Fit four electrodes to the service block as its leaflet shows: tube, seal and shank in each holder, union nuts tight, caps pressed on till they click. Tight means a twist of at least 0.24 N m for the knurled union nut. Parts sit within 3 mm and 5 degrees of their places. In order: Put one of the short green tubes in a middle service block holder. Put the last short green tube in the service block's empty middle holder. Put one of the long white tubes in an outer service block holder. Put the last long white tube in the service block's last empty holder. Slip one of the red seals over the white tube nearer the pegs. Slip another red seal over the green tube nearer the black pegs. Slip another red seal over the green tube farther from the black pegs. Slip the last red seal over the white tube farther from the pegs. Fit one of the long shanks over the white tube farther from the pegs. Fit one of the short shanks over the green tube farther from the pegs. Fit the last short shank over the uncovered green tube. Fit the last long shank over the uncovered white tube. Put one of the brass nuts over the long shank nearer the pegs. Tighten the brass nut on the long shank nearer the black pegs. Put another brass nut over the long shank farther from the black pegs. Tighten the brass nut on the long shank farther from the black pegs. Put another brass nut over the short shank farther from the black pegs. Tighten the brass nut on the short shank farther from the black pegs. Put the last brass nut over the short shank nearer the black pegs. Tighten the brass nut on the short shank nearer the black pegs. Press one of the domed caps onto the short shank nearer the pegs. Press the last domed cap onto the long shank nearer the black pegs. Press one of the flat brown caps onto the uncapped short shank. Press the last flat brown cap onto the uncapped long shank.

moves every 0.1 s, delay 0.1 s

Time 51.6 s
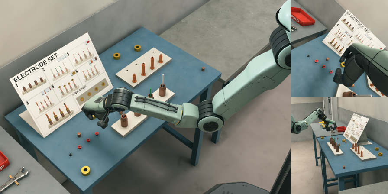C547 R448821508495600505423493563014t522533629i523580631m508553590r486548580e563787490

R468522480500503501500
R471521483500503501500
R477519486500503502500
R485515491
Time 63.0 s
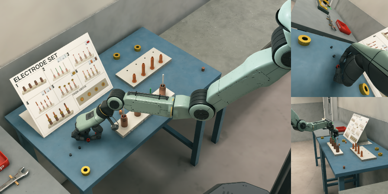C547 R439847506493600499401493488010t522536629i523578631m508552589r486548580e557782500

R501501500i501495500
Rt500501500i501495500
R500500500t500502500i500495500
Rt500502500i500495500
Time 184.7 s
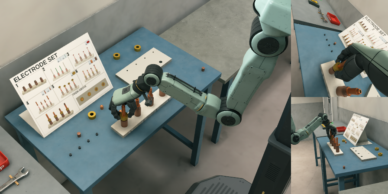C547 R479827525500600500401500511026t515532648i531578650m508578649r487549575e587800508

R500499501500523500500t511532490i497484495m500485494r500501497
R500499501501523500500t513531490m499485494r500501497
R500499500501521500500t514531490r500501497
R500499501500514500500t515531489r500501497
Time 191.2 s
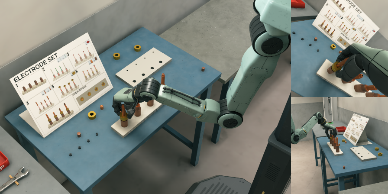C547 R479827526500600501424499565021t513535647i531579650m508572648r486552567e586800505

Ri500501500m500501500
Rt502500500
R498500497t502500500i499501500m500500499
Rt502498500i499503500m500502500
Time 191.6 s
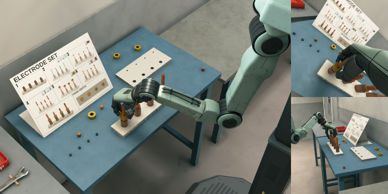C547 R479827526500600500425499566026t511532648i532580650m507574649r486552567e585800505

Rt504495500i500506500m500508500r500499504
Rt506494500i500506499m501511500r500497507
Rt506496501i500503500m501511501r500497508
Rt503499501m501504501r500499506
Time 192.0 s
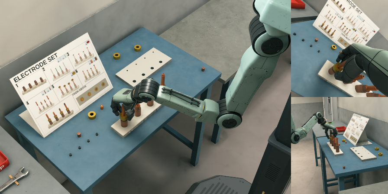C547 R478827525500600500425499566038t516527648i531585650m507582649r487550571e585800505

Rm500500501r500500505
R500500500500498499500t501501500m500498500
R500500500500486499500r500500502
R500500500500474500500
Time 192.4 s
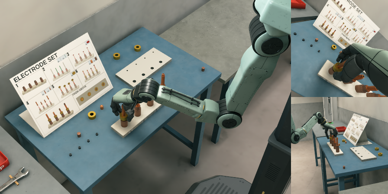C547 R478827525500600500424500565041t519526649i531586650m508586650r487549578e585800505

R501500501499470500500
R501500501499470500500
R501500500500470501500
R500500500500470501500
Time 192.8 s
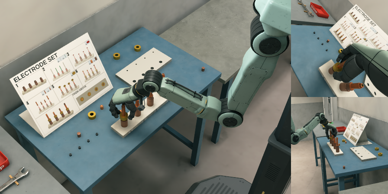C547 R478827525501600500404501527040t519526649i531586650m508586650r487549579e587800507

R500500500499469500500
R500500501499468500500
R500500501500467500500
R500500500500465499500t500501500i500497499m500499500
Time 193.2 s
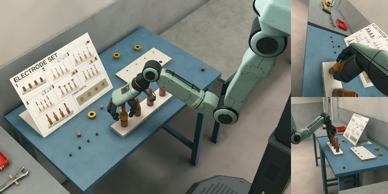C547 R478827525500600500402500480040t519526649i531586650m508586650r487549579e584800510

R500500500499463499500t500505500i500493499m500495500
R500500501499465500500i500494500
R500500501499478500500t500504500i500496500m500495500
Rt500499500i500496500m500495500
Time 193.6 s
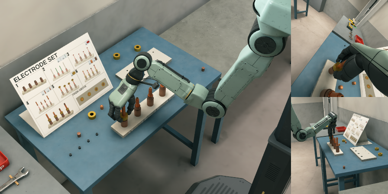C547 R478827525499600500427500432032t520530649i531580650m508582650r487549579e572796517

R500499500500499499500i499500500m500495500
Rt500502500i500499500m500500499
R501500500500502499500t500508499i499497499m500498499r500500499
R501500500500509500500t501515497i499493498m500495498r500500496
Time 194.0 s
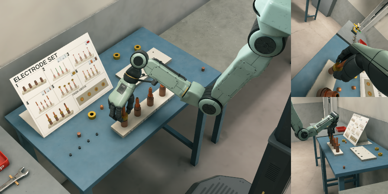C547 R478827525500600500432500427031t520529649i531580650m508579650r487549579e570796518

R501500500500517500500t502520495i499490498m499490497
R500500500500521500500t503521494i499489497m499490496r500500497
R500500500500521500500t504522494i498488497m499488496r500500497
R500500500500521500500t507525493i498487496m500487495r500500497
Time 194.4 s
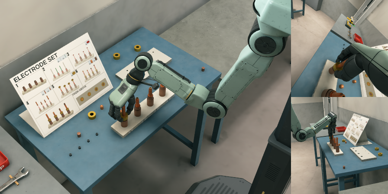C547 R479827525501600500418500443026t516533648i531578650m508578650r487549575e575797515

R499500501501521500500t510528491i497486495m500485494r500501497
R499500501501521501500t512531490i497486496m499484494r500501497
R500499502501520501500t515531490r500501497
R500499502500513500500t518531490m499483493r500501497
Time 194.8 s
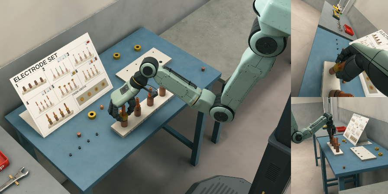C547 R479827524500600500404500471024t510533648i532575649m509579650r487550571e582799511

R499500502500506500500i496487495
Rt517531490i496485495m499486494r500501498
hold
Rt517531489i497483494
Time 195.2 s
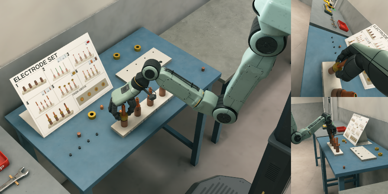C547 R478827526500600499402500482024t513534648i531577650m508576649r486551568e584800510

hold
R500500499500505500500t518531489
R500499499500512500500
R500499499500517500500t519531489m500488495
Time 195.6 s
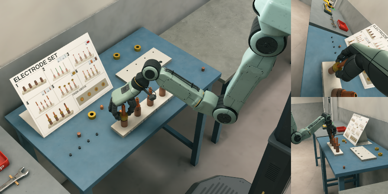C547 R478827526500600500401500484023t513534648i532577650m507575649r486551567e584800510

R500500498500519500500
R500499497500519500500t521531489i496482494
R500499496500519500500t522531489i496480493m500492497
R500499495500519500500
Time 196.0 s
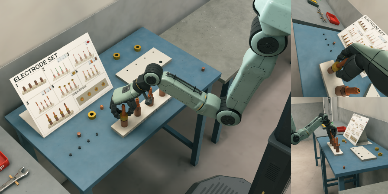C547 R478827527500600500401500510020t512535647i532578650m507571647r486551567e587800508

R500499494500518500500t522530489m500496499
R499499494500514500500
R499499494500508500500
Ri495478492m501495497
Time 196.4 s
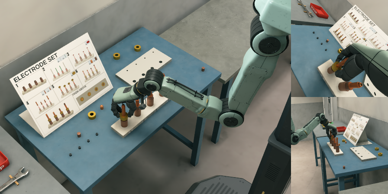C547 R479827527500600500406500534021t515535648i532579650m507571648r486551567e588801506

hold
hold
Rt511516496i498488497m500497499
Rt499500500i501500500m499500500
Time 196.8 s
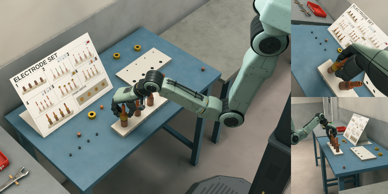C547 R479827527500600500407500536022t515535648i531580650m507572648r486551567e588801506

hold
R498500495t501500500i501500500m500501500
Rt502500500i500501500
Rt503500500m501500500
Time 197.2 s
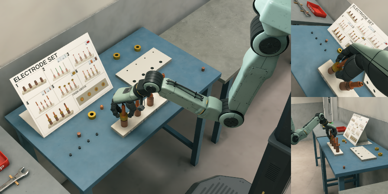C547 R479827526499600500407499537026t512532648i532581651m506575649r486551567e588801506

Rt504496500i500505500m500504500r500500501
Rt506493500i499506499m501510500r500498506
Rt507494500i499504499m501511500r500499506
Rt504497500i499501500m501507501r500499507
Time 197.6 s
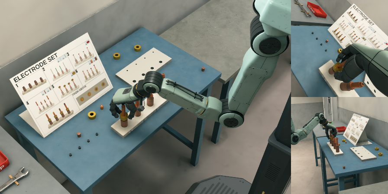C547 R478827525499600500407500536038t517527648i531586650m507583649r487550571e588801506

R500500500500493499500t501501500m501501501r500499506
R500500500500482499500r500499505
R500500501500475500500r500499503
R500500501500473500500
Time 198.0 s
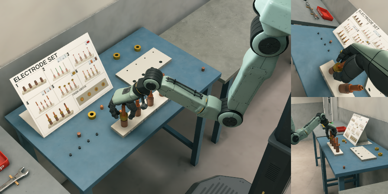C547 R478827525500600500402500519040t519526648i531586650m508586650r487549578e587801507

R500500500500472500500r500500501
R500500500499471500500
R500500501499470500500
R500500501499469500500
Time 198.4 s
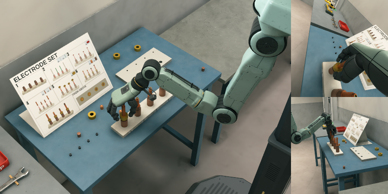C547 R478827525500600500403500475040t519526648i531586650m508586650r487549580e583800510

R500500500500467500500t500502501i500496500m500497500
R500500500500465499500t500504501i500494500m500495500
R500500500499473499500t500504500i500494500m500495500
R500499500499487499500t500506500i500494500m500495500
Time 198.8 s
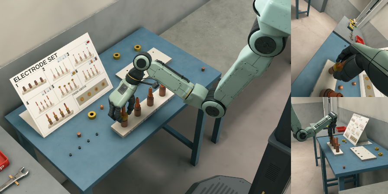C547 R478827525500600501427500431033t520529649i531581650m508582650r487549580e573797516

Rt500501500i500494500m500495500
R501500500i500499500m500495500
Rt500506499i499496499m500499499r500500499
R501500501500505500500t501516496i499493497m500495497r500500497
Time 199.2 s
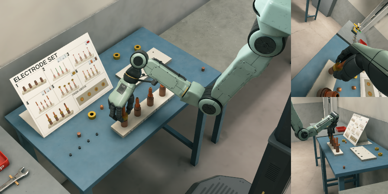C547 R478827525500600500432500427030t520529649i531579651m508578650r487549580e570796518

R501500501500512500500t502526492i498487496m499490495r500500496
R500500500500517500500t503528491i498485495m499488495r500500496
R500499500500518500500m499487496r500500497
R499499500500518500500t506528491i497484495m500486495r500500497
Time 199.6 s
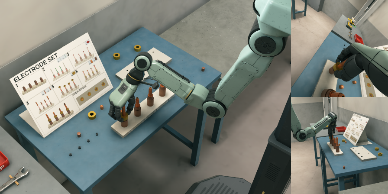C547 R479827525500600499419500441025t516533648i532577650m508579649r487549575e574797516

R499499500501518500500t508530490i497484495m500485494r500501497
R499499501501518501500t510531490m499485494r500501497
R499499502500519501500t513531490r500501497
R499499502500519500500
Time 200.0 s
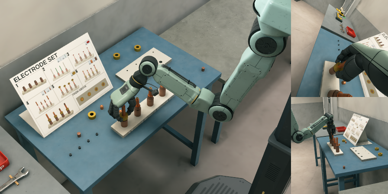C547 R479827525500600499407500464024t511533648i532575649m508579650r487550571e580799512

R499499502501519500500t517531489m499484493r500501497
R499499503501516500500
Rt520531489r500501498
Ri496483494m500487495r500501499
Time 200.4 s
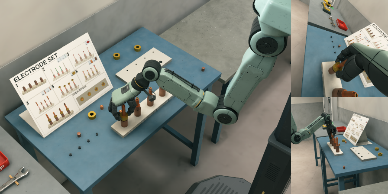C547 R478827525500600499401500486023t512534648i533577650m508576648r486551568e584800510

hold
Rt519531489i495482494m499488495
Rt510516497i497491498m499494498
Rt499500500i501500500m499500500
Rt500499500i501500500m500501500
Ri500501500
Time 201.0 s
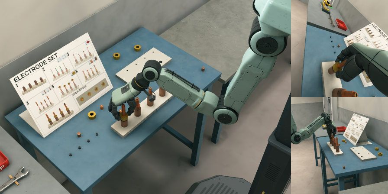C547 R478827526500600500401500487026t511532648i533578650m507577649r486552567e584800510

R501500499500501500500t502500500m501501500
Rt502500500i500501500
Rt502496500i500505500m501505500r500499501
Rt505493500i499508499m500509500r500498506
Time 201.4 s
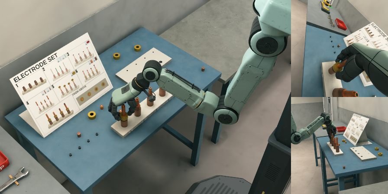C547 R478827525500600500401500488029t512531648i533580650m508579649r486552567e585800510

Rt507494500i498506499m500509500
Rt505498501i498502500m500503501r500499507
R500495500m500499501r500499506
R500487500t501502500r500499505
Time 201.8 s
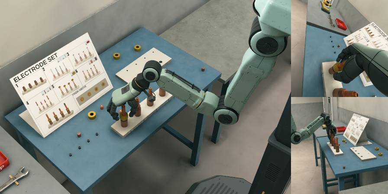C547 R479827525500600500401500488042t518525648i531586650m508587650r487549575e585800509

R500475500t501501500r500499503
R500464500r500500502
R500459500t500496500i500504500m500503500
R500461501t500496500m500504500
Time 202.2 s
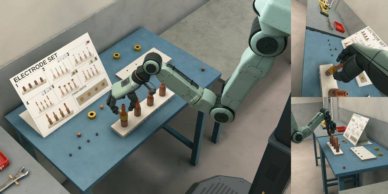C547 R479814525500600500401500488040t519526649i531586650m508586650r487548579e581799511

R500469505
R501479513500501499500
R502489525500503499500
R503496537500504500500
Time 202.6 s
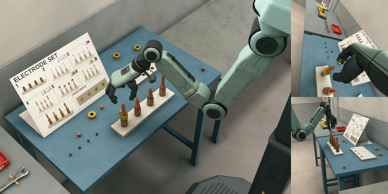C547 R479802529500600500401500489048t519523649i531590650m508590650r487549580e573797514

R505502545500505500500
R506506548500506500500
R505509549500508500500
R505511549500509500500
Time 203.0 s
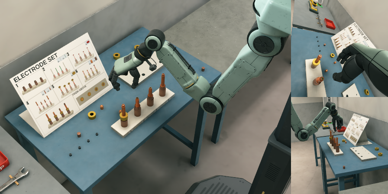C547 R481804549500600499400500498048t519523649i531590650m508590650r487549580e572796520

R505512549501509500500
R505512549501510500500
R505512549501510500500
R506512549501509500500
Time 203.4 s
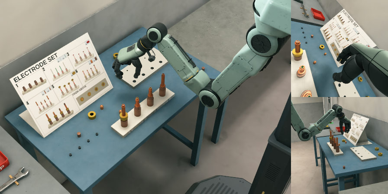C547 R483809571500600499401500512048t519523649i531590650m508590650r487549580e572795526

R505512549501509500500
R505512549501510500500
R505512548502510500500
R505512549502509500500
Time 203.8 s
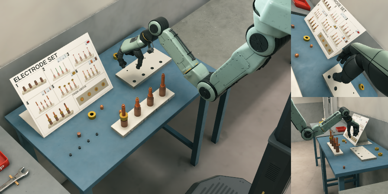C547 R485815593500600499403501526048t519522649i531590650m508590650r487549580e571792534

R505512549501509500500
R505512549501510500500
R505512549501510500500
R505511548501509500500
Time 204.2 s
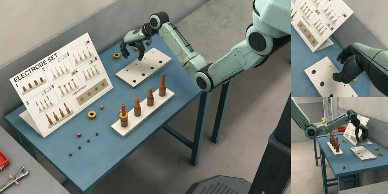C547 R487820615501600499408501540048t519522649i531590650m508590650r487549580e569788543

R504511548502509500500
R504512549502510501500
R504513548501509501500
R505514547501508500500
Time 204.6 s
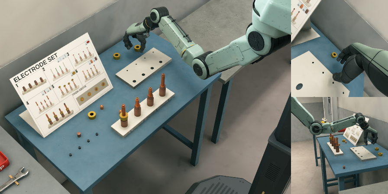C547 R489826637500600499415501552048t519522649i531590650m508590650r487549580e566781555

R504514544502507500500
R503513537502506500500
R502512527502504500500
R501510517
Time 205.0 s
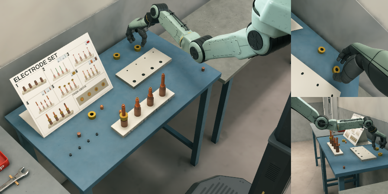C547 R491832655501600499420501560048t519522649i531590650m508590650r487549580e563769567

R500507508501501501500
R499504503
hold
hold
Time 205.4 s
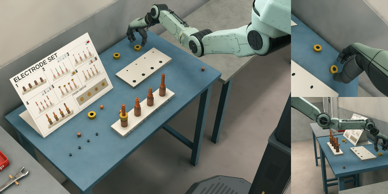C547 R491834659500600499421500561048t519522649i531590650m508590650r487549580e562765571

hold
R500506500t500504500i500496500m500496500
R500513500t500506500i500494500m500494500
R500518500
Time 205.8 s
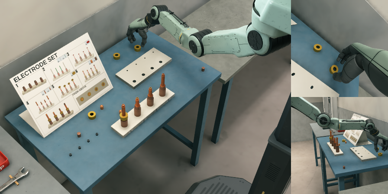C547 R491836659500600500421500561044t519525649i531587650m508587650r487549580e562765571

R499519501t500504500i500494500m500494500
R499515501t500504500i500494500m500494500
R500510500i500494500m500494500
Rt500499500i500494500m500494500
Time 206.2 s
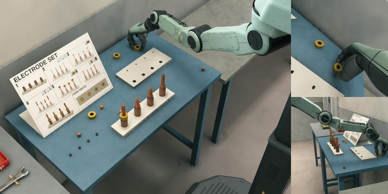C547 R491844659500600499421500561031t519530649i531580650m508580650r487549580e560761574

Rt501503499i500498499m500498499
Rt501512498i499496499m500497498r500500497
Rt502520496i499494498m500495497r500500496
Rt502520495i499491497m499493497
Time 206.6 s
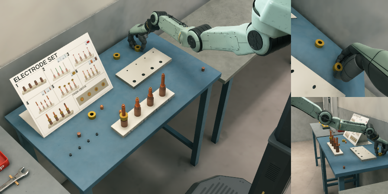C547 R491844659500600500421500561028t519531649i531578650m508578650r487549578e560760574

Rt501519495i498489497m499490497r500500497
R500499500i498489497r500500497
R500493500r500500497
R499487499500499500500r500501497
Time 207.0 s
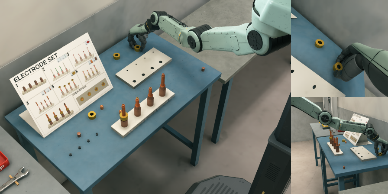C547 R491844659500600500421500561027t520532648i531578650m508577650r487549574e560761574

R499482494500493500500
R499479489500488500500t501519495r500501497
R498476484500485500500
R497475478500482499500r500501497
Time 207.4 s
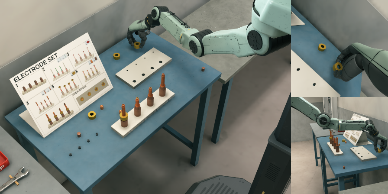C547 R490835656500600500414500551027t520532649i531578650m508577650r487550570e562765571

R496474474499481499500
R495473471499482500500
R495473469499482500500
R495475468499481500500
